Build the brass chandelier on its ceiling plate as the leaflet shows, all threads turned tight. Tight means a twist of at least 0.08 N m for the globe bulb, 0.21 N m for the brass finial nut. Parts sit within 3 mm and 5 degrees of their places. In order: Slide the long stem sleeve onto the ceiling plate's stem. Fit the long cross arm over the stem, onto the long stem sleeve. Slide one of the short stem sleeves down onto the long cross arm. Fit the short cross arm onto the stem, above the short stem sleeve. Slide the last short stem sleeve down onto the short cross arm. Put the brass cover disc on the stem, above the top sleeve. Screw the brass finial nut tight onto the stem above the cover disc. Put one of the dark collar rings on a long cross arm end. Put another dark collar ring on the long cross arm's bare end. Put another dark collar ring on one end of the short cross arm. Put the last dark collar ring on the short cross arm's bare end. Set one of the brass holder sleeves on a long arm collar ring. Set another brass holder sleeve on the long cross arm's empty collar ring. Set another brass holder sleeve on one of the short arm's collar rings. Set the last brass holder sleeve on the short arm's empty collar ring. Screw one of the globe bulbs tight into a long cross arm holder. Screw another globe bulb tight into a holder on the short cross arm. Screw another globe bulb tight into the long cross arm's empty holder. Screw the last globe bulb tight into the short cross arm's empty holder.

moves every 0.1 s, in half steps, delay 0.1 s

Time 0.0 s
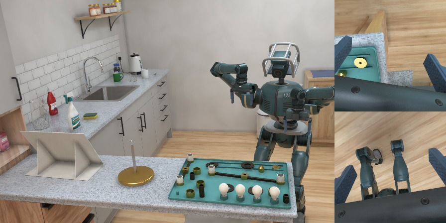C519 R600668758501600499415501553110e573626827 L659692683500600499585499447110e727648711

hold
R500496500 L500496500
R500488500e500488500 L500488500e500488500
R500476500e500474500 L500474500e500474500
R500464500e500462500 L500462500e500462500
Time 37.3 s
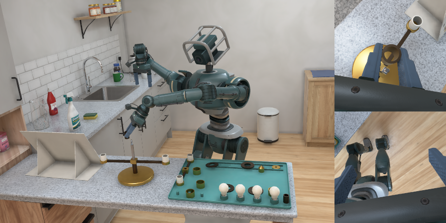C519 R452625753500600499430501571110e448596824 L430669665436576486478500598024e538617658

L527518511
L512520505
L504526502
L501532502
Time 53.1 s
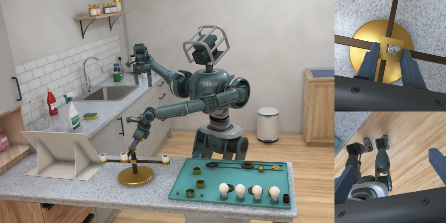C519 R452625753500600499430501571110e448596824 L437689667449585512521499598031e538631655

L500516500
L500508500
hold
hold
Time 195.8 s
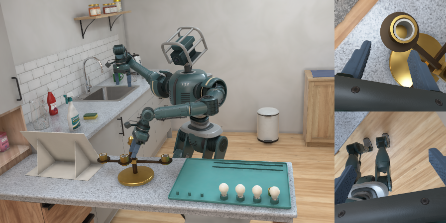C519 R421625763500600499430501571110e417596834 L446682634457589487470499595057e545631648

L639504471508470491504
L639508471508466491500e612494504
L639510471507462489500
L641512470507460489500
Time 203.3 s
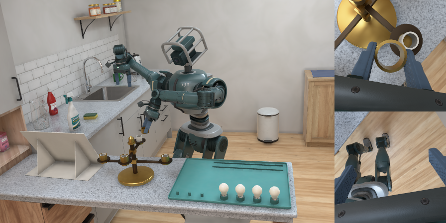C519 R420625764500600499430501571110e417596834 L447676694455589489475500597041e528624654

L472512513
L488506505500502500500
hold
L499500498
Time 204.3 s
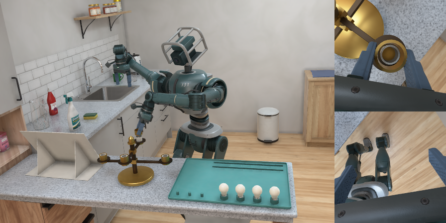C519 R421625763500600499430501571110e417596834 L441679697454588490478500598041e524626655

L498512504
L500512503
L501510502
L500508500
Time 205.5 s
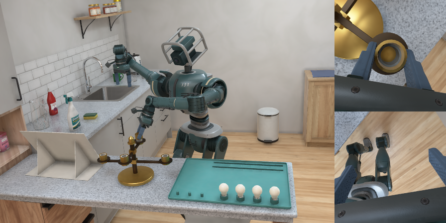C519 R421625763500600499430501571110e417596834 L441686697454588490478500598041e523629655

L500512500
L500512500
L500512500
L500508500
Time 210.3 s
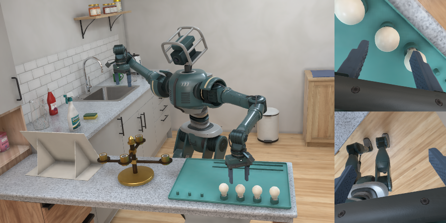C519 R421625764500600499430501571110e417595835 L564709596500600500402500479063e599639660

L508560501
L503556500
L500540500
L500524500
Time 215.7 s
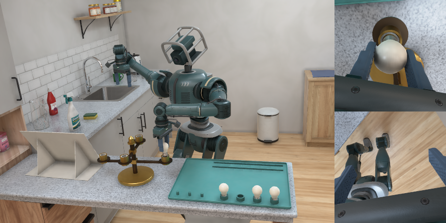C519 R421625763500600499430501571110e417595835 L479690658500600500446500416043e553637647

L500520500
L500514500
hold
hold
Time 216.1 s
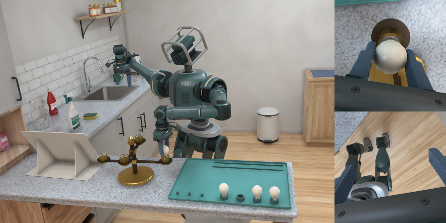C519 R421625764500600499430501571110e417595835 L479693658500600500446500416043e553638647

hold
L499502498500548500500
L499502498500596500500e499498498
L499502498500618500500
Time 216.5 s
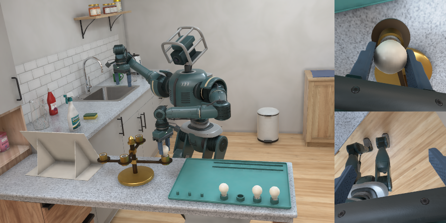C519 R421625764500600499430501571110e417595835 L479693658500600500422500438043e553638647

L499502498500620500500
L499502498501620502500
L499502498501620502500e502498499
L499502498501620502500
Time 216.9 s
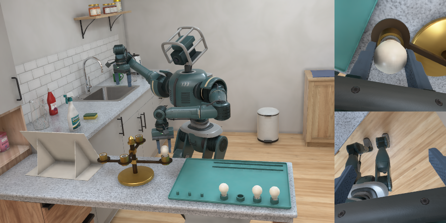C519 R421625764500600499430501571110e417595835 L479693658501600500402501520043e552638647

L499502498500620503500
L499502498500620503500
L497502500501620502500e499498498
L497502500501620502500
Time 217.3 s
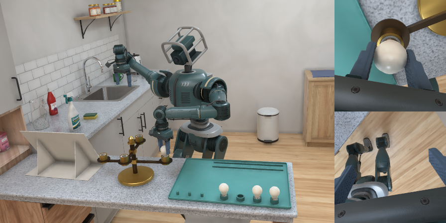C519 R421625764500600499430501571110e417595835 L479694658502600499452502588043e552638647

L497502500503622503500
L497502500503622503500
L497502500503620500500e503498497
L498502501503620500500
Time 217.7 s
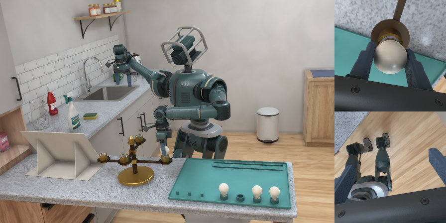C519 R421625764500600499430501571110e417595835 L479694658501600498537501593043e552638647

L498502501503620500500
L498502501503620500500
L498502501503620500500e499498498
L498502501502620499500
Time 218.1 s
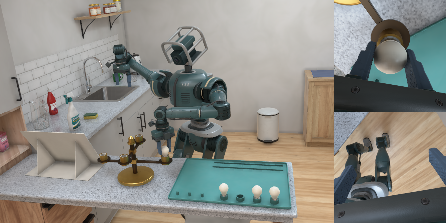C519 R421625763500600499430501571110e417595835 L479694658500600499595500532043e553638647

L500502500502620499500
L500504500500620500500
L500504500500620500500e499498498
L500504500500620500500
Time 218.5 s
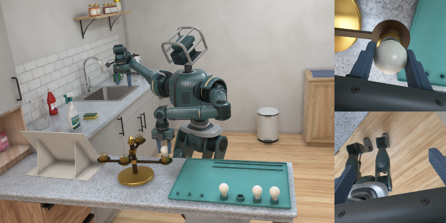C519 R421625764500600499430501571110e417595835 L479694658500600499585500448043e553638647

L500504500500620500500
L500504500500620500500
L500504500500614500500
L500502500502572499500
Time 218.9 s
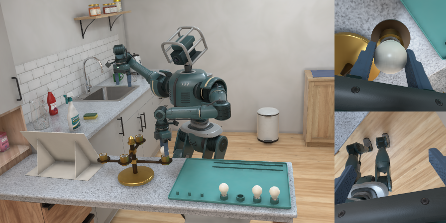C519 R421625764500600499430501571110e417595835 L479694658500600499517499401043e553638647

L500502500502528499500
hold
hold
L500502500501500502510
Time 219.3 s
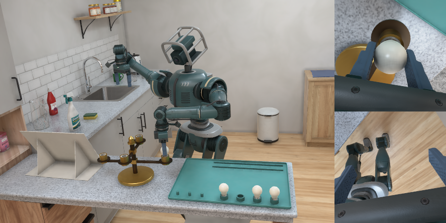C519 R421625764500600499430501571110e417595835 L479694658500600499504499400043e553638647

hold
hold
hold
L500500500500492500500
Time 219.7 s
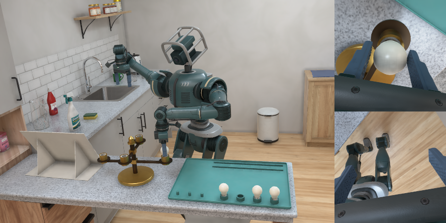C519 R421625763500600499430501571110e417595835 L479694658500600500504500400053e553638647

L500500500500450500500e502494499
L500500500500406497500
L500500500500382497500
L500500500500378500500
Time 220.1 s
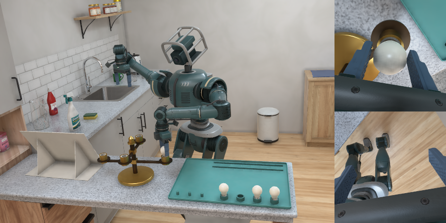C519 R421625763500600499430501571110e417595835 L479694658501600500557500418053e553638647

L500500500500378500500
L500500500500378500500e502496499
L500500500499378498500
L500500500499378498500
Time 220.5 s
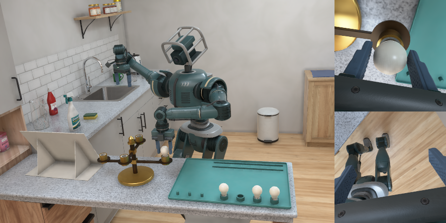C519 R421625763500600499430501571110e417595835 L479694658500600499600500492053e553638647

L500500500500378500500
L500500500500376500500
L500500500500376500500e499496498
L500500500500378500500
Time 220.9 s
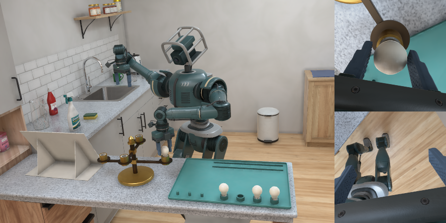C519 R421625763500600499430501571110e417595835 L479695658500600500569500573053e553638647

L500500500500378500500
L500500500500378500500
L500500500500378500500
L500500500500378497500e499496498
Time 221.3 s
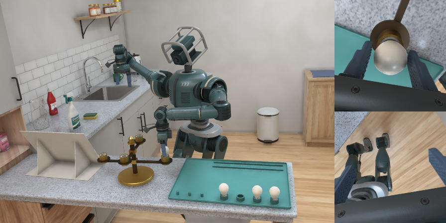C519 R421625763500600499430501571110e417595835 L479694658500600500487500599053e553638647

L500500500500378497500
L500500500499378498500
L500500500500378500500
L500500500500386500487
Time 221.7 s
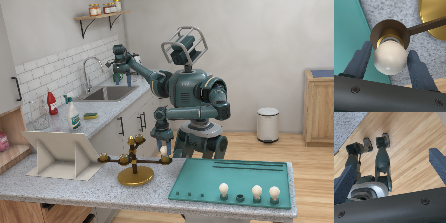C519 R421625763500600499430501571110e417595835 L479694658500600500415500553053e553638647

L500500500500426500500
hold
hold
L500500500500508500500
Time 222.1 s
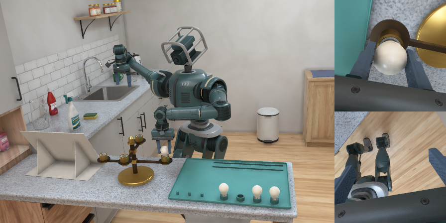C519 R421625763500600499430501571110e417595835 L479694658500600500403500522043e553638647

L500500500500548500496
L500502500500594500500e497494500
L500502500500618500500
L500502500500622500500
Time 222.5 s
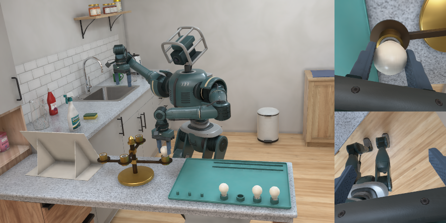C519 R421625764500600499430501571110e417595835 L479694658500600500429501571043e553638647

L500502500500624500500
L500502500501624502500
L500502500501622502500e502496499
L500502500501622502500
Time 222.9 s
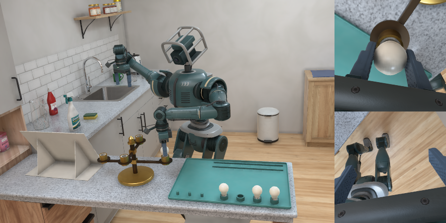C519 R421625764500600499430501571110e417595835 L479695658501600499511501599043e553638647

L502502499501622502500
L502502499501624502500
L502502499500624500500
L502502499500622500500
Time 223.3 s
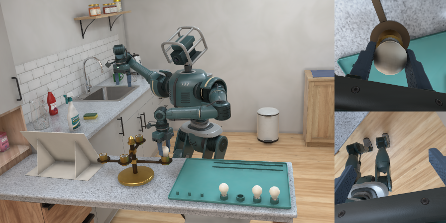C519 R421625764500600499430501571110e417595835 L479695658500600499584500554043e553638647

L502502499500622500500e499494498
L500502497500622500500
L499502498500622500500
L499502498500624500500
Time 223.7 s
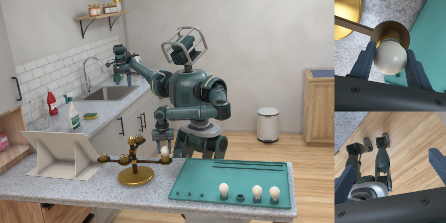C519 R421625764500600499430501571110e417595835 L479695658500600499595499469043e553638647

L499502498501624502500
L499502498501622502500
L499502498501622502500e499494498
L499502498501614502500
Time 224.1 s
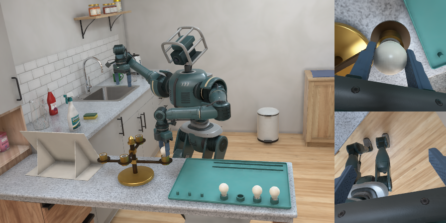C519 R421625764500600499430501571110e417595835 L479695658500600499535499407043e553638647

L499502498501574502500
hold
L500502500502504499500
L500502500502500499500
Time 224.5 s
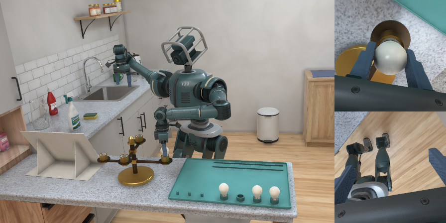C519 R421625764500600499430501571110e417595835 L479695658500600499503499400043e553638647

hold
L499502498501500502510
hold
hold
hold
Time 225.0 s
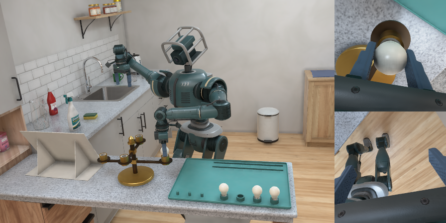C519 R421625764500600499430501571110e417595835 L479695658500600499503499400043e553638647

hold
hold
L501500502502492499500
L501498502500454500500
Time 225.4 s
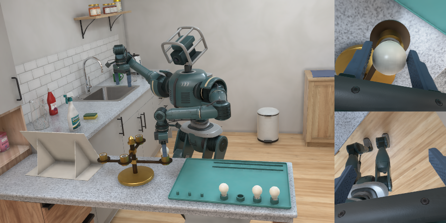C519 R421625763500600499430501571110e417595835 L479695658500600500503500400053e553638647

L498498501500414500500
L498500501500392500500
L500500500499388498500
L500500500499388498500
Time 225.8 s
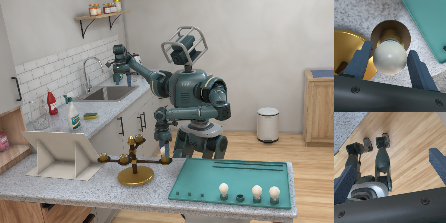C519 R421625763500600499430501571110e417595835 L479695658500600500561500421053e553638647

L500500500500388500500e499494498
L500500500500388500500
L500500500500388500500
L500500500500388500500
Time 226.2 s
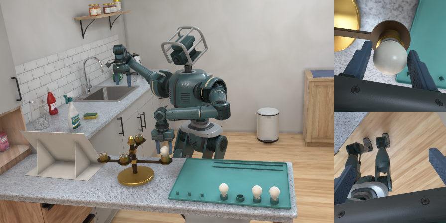C519 R421625763500600499430501571110e417595835 L479695658500600499599500490053e553638647

L500500500500388500500
L500500500500388500500
L500500500500388500500
L500500500500388500500e502494499
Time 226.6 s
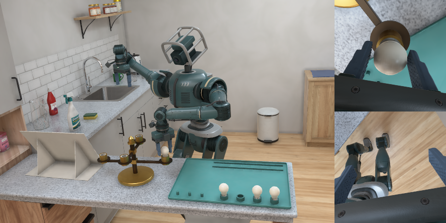C519 R421625763500600499430501571110e417595835 L479695658500600500576500565053e553639647

L500500500499388498500
L500500500499388498500
L500500500500388500500
L500500500500388500500
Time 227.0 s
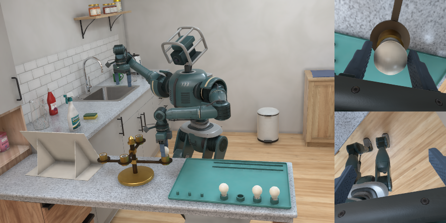C519 R421625764500600499430501571110e417595835 L479695658501600499505501600053e553638647

L500500500500388500500
L500500500500388500500
L500500500500388500500e500498500
L500500500499388498500
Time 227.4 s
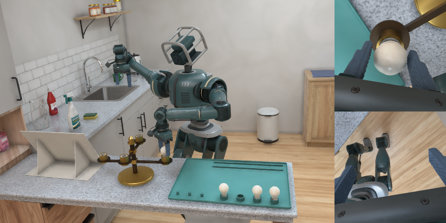C519 R421625763500600499430501571110e417595835 L479695658500600500431500572053e553639647

L500500500500396497487
L500500500500434500500
L500500500500474500500
hold
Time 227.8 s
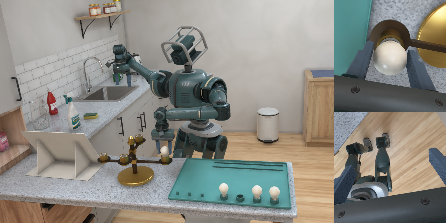C519 R421625763500600499430501571110e417595835 L479695658500600499402500520044e553639647

L500500500500508500500
L500502500500546500496
L500502500500586500500e502492499
L500502500500608500500
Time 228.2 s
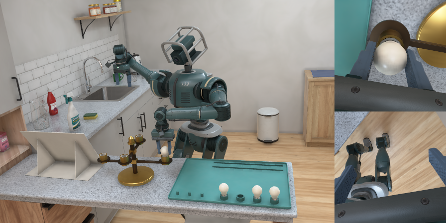C519 R421625764500600499430501571110e417595835 L479695658500600499408501540043e553638647

L500502500501612502500
L500502500501612502500
L500502500501612502500
L500502500501612502500
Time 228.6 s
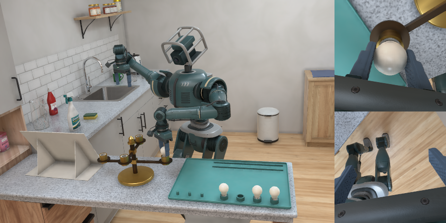C519 R421625764500600499430501571110e417595835 L479695658500600499466501594043e553638647

L500502500501612502500
L500502500501612502500e500498500
L500500500503612500500
L502500499502612499500
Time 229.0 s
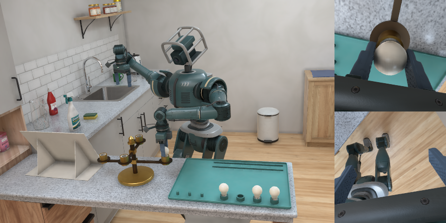C519 R421625764500600499430501571110e417595835 L479695658500600499545501589043e553638647

L502500499502612499500
L502500499502612499500e502494499
L502500499502612499500
L502500499502612499500
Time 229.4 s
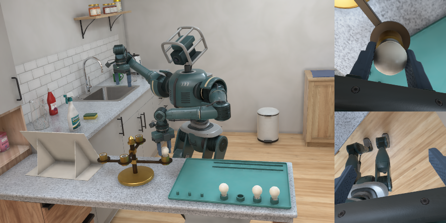C519 R421625764500600499430501571110e417595835 L479695658500600499596500528043e553638647

L502500499500612500500
L499500498500612500500
L499500498500612500500
L499500498500612500500e502494499
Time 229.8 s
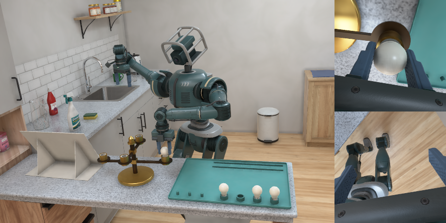C519 R421625764500600499430501571110e417595835 L479696658500600500587499450043e553639647

L499500498500612500500
L499500498501612502500
L499500498501606502500
L500500500501568502500
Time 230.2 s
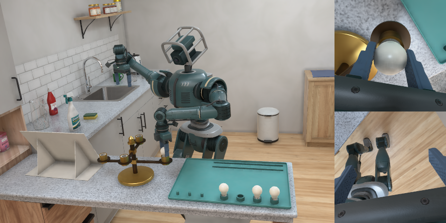C519 R421625764500600499430501571110e417595835 L479696658501600499523499403043e553638647

hold
L500500500500504500500
hold
L500500500502500499510
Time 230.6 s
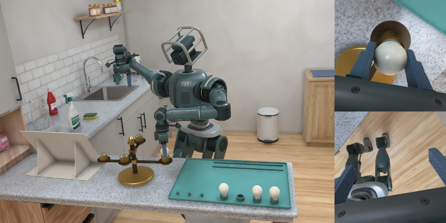C519 R421625763500600499430501571110e417595835 L479696658500600499503499400043e553638647

hold
hold
hold
L498500501500492500500
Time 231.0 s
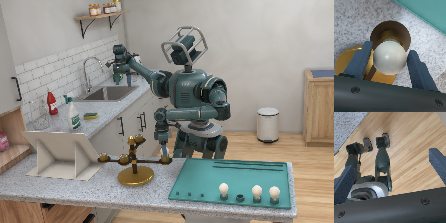C519 R421625763500600499430501571110e417595835 L479696658501600500503500400053e553638647

L500500500500452500500
L500500500500408500500
L500500500500384500500e502494499
L500500500499378498500
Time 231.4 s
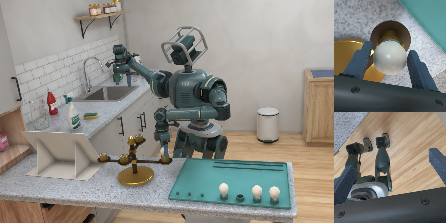C519 R421625763500600499430501571110e417595835 L479696658501600500546500411053e553638647

L500500500499378498500
L500500500500378500500
L500500500500378500500
L500500500499378498500
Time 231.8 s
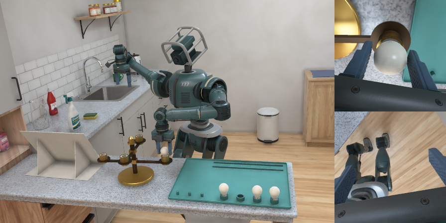C519 R421625763500600499430501571110e417595835 L479696658500600500598500479053e553638647

L500500500499380498500
L500500500500380500500e500498500
L500500500500378500500
L500500500500378500500
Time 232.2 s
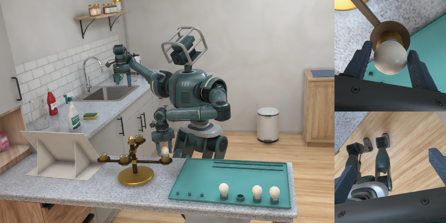C519 R421625763500600499430501571110e417595835 L479696658500600500579500562053e553638647

L500500500499378498500
L500500500499380498500e497496500
L500500500499380498500
L500500500500378500500
